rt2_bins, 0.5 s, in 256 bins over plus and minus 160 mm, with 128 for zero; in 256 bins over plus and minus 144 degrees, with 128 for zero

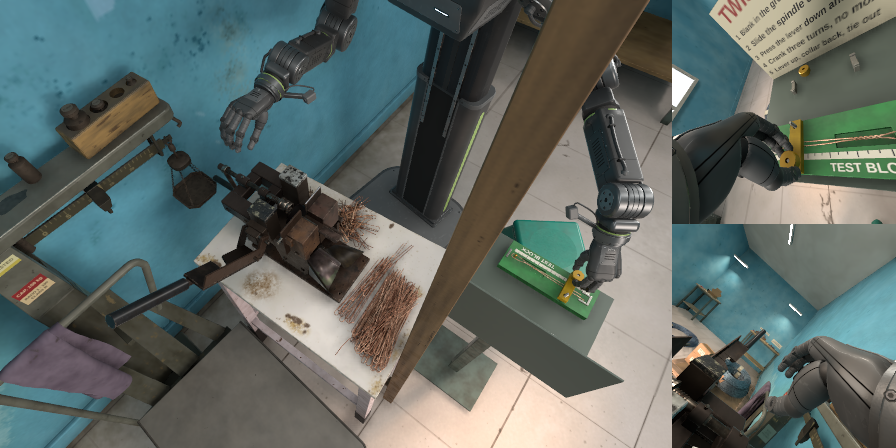R 535 -84 286, 64 18 -74, 72 20 67, 35, tips 12 15 105, 18 63 106, 3 63 105, -10 64 102, -23 65 92. L 153 561 80, -9 -7 -99, -74 -66 11, 19, tips 13 -22 104, 19 -53 104, 5 -54 105, -8 -35 48, -18 -35 43. Base. Camera 771 460 925, -33 -38 -87, -73 69 -2

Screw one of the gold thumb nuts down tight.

0 128 128 128 128 128 128 142 128 128 128 128 128 128 128 128 128 128 128 128 128 128 128 128 127 128 128 128 75 244 128 129 129 128 127 128 128 128 128 128 127 127 128 128 128 128 128 128
